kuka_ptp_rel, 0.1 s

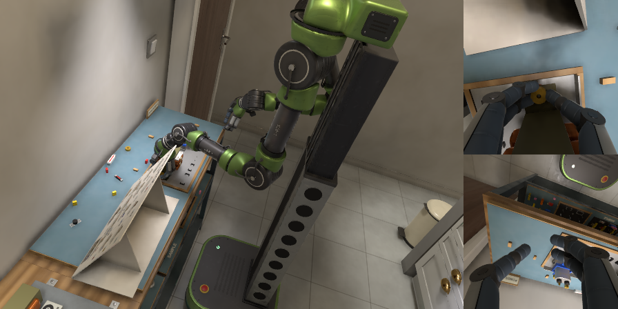R joints -13 -43 127 -50 -66 -80, 289 -261 143, 34 0 -94, -38 91 -14, 29, tips 0 -24 145, 12 22 146, -12 22 147. L joints -25 -5 91 -16 -50 -166, 461 92 52, 0 15 -99, 97 -25 -4, 11, tips 0 14 144, 12 -11 146, -12 -16 145. Torso joints 832. Base. Camera 139 1050 1021, 5 -78 -62, -95 -23 21

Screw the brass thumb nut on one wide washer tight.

R: GRIP(28.9)
L: GRIP(0.0)
L: SET_thumb({thumb_x 0.0, thumb_y 25.2, thumb_z 18.5})
L: SET_index({index_x 0.0, index_y -20.2, index_z 12.5})
L: SET_middle({middle_x 0.0, middle_y -21.3, middle_z 11.3})
